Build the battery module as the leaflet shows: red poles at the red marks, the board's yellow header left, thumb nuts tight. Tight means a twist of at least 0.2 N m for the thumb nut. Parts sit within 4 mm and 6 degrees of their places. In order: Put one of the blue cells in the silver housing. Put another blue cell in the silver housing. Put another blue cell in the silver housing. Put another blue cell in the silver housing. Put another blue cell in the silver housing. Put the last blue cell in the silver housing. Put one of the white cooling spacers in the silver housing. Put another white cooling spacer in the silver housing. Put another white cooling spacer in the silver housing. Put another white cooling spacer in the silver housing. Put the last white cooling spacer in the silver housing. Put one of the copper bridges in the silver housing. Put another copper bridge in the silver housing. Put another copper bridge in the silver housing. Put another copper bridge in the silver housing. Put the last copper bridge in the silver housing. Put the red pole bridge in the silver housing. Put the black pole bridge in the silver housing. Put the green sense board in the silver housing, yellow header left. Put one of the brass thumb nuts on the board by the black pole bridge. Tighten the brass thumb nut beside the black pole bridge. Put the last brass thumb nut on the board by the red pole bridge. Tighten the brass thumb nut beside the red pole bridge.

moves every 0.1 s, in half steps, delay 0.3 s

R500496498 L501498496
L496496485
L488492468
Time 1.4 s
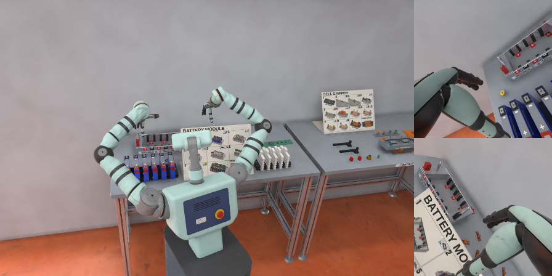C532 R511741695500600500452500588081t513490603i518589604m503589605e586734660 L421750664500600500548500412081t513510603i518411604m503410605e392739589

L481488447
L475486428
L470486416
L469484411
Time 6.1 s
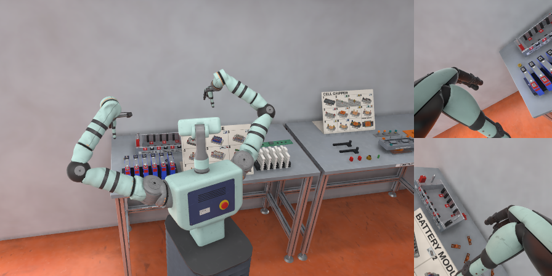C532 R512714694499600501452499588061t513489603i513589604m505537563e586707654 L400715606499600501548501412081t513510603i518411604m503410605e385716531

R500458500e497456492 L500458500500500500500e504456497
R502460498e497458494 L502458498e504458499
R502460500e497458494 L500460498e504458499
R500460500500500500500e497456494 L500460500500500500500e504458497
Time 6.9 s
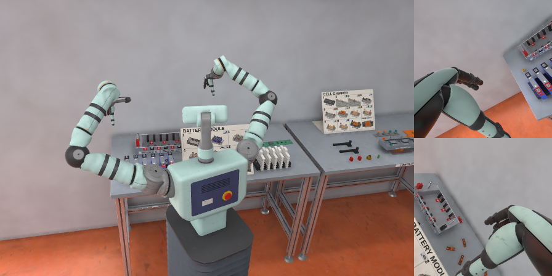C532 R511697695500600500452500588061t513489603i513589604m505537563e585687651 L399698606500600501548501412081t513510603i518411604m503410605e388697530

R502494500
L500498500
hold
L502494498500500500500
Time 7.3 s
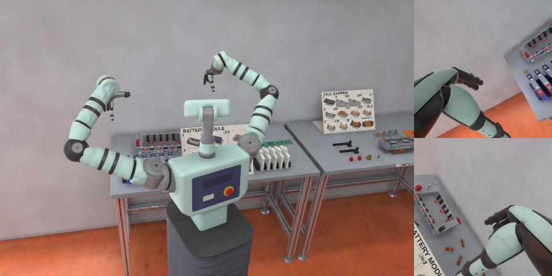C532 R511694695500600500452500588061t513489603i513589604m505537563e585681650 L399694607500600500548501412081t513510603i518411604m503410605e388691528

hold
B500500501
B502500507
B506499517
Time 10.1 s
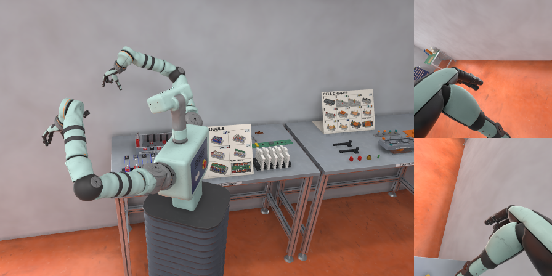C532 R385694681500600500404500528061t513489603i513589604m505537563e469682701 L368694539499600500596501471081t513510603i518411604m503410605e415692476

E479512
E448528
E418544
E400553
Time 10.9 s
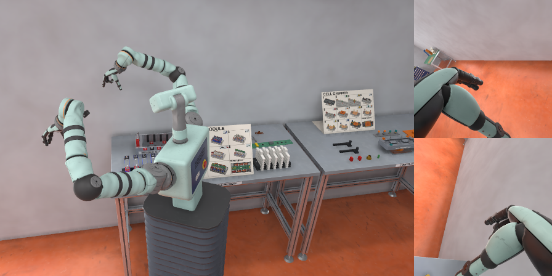C532 R384694681500600500404500528061t513489603i513589604m505537563e469682701 L367694539499600500596501471081t513510603i518411604m503410605e415692476

hold
hold
hold
hold
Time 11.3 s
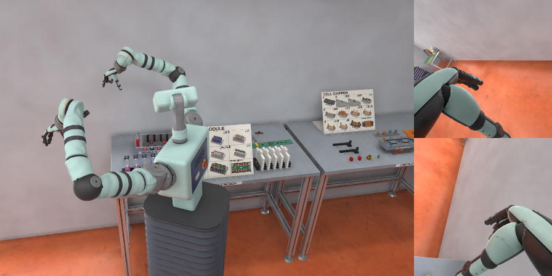C532 R384694681500600500404500528061t513489603i513589604m505537563e469682701 L367694539499600500596500471081t513510603i518411604m503410605e415692476

hold
R515518499500508500500t500505501i500495501
R531540497497520501500t500510501i500490501
R546560498495534502500t500512501i500489501
R555574497496546500500t500513500i500488500
R557580495496554500500t500512500i500487500
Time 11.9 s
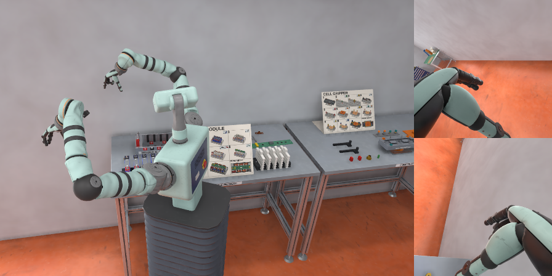C532 R387699680499600500406500535054t513494604i513584605m505537563e472683703 L367694539500600500596500471081t513510603i518411604m503410605e415692476

R555580495495558502500t500512500i500487500
R553578494495562502500t500505500i500497500
R551574495497562503500t501514499i501488499m500500498
R549568495497562503500t500502500i500496500m500500499
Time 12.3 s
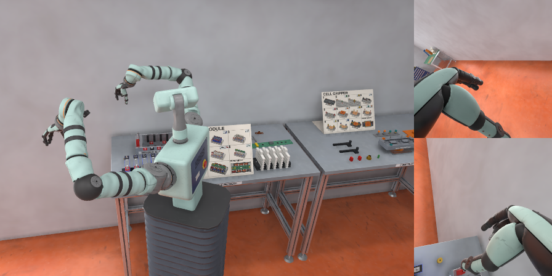C532 R399717679496600497428499569032t513508604i513568605m505537563e478687707 L367694539499600500596501471081t513510603i518411604m503410605e415692476

R547566494497562503500t500502500
R546564496498562506500t500503500i500496500
R546564496498562506500t501515497i501485497m500500498
R545564493499562504500t500502500i500498500m500500501
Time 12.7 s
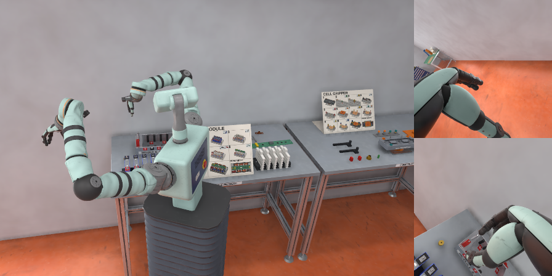C532 R409733678490599497467500595022t513515604i513562605m505537562e476689708 L367694539500600500596500471081t513510603i518411604m503410605e415692476

R543562493499562504500t499498500i499505500e459506489
R544562495500562504500e463506491
R544562495502562505500e462516494
R545564493502562505500e458532497
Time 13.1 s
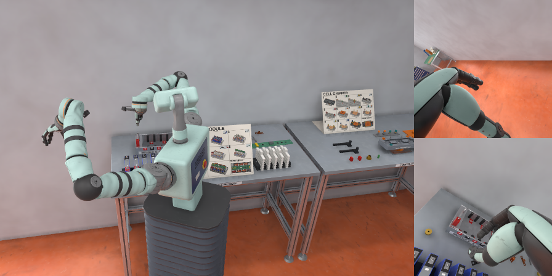C532 R419748677485599502515500599014t513521604i513557605m505537562e469691707 L367694539499600500596501471081t513510603i518411604m503410605e415692476

R547566494503562503500e464538504
R548570496503562503500e470548506
R549574495502562505500e478568513
R551576493502560505500
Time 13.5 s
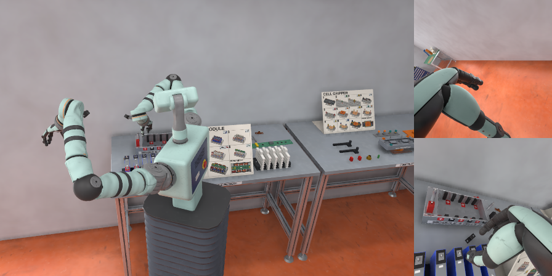C532 R429763676485598512559500581020t512517604i513562605m505537563e461697706 L367694539499600500596501471081t513510603i518411604m503410605e415692476

R553578494503558503500
R551574495504550501500
R544564495504540501500
R537550497502528501500
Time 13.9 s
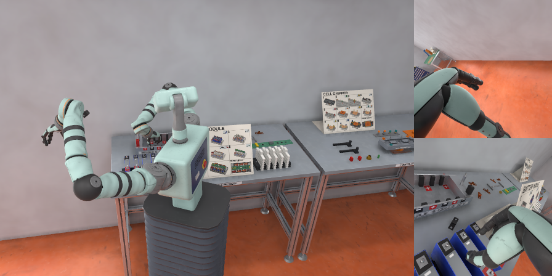C532 R440781674489597521589500546020t512517604i513563605m505537563e458713710 L367694539499600500596501471081t513510603i518411604m503410605e415692476

R529538498502518501500
R516520497501510503500
hold
hold
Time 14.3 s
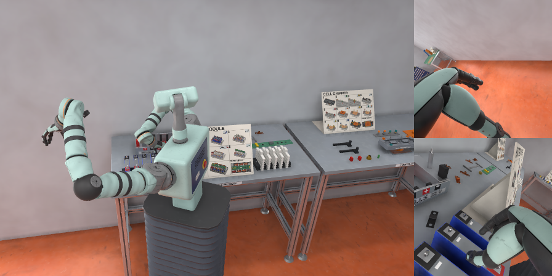C532 R448793674494597525597500524020t512517604i513563605m505537563e461725712 L367694539499600500596501471081t513510603i518411604m503410605e415692476

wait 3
R503496499
hold
R502496501
hold
hold
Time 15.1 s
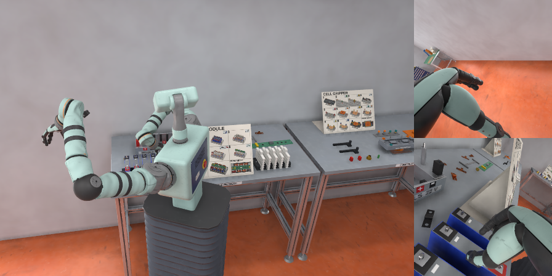C532 R448794674494596525597500522020t512517604i513563605m505537563e461726713 L367694539499600500596500471081t513510603i518411604m503410605e415692476

R503510499
R502522501
R502526501
R502526501
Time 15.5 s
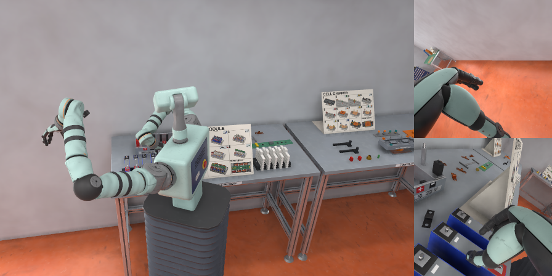C532 R448794674494596525597501522020t512517604i513563605m505537563e461726713 L367694539499600500596501471081t513510603i518411604m503410605e415692476

R500524500498498499500
R503520499
R503512499
hold
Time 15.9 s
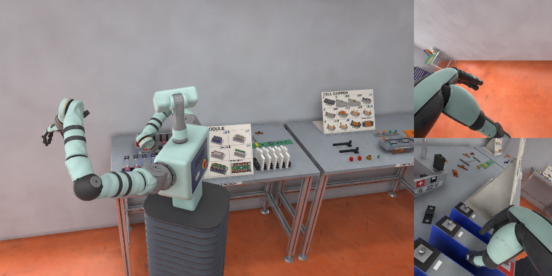C532 R448800674494597525597500523020t512517604i513563605m505537563e460730712 L367694539499600500596500471081t513510603i518411604m503410605e415692476

hold
hold
Rt500505500i500496500
hold
